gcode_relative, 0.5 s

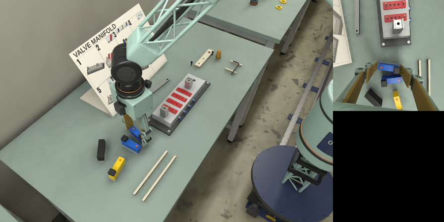R 577 -676 924, 0 0 -100, 22 97 0, 87. Camera 969 -280 1733, -52 -35 -78, -56 83 0

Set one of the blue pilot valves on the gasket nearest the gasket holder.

G91 G1 X0.1 Y-0.1 Z-0.3 A0.0 B0.0 C-0.5 S65.5
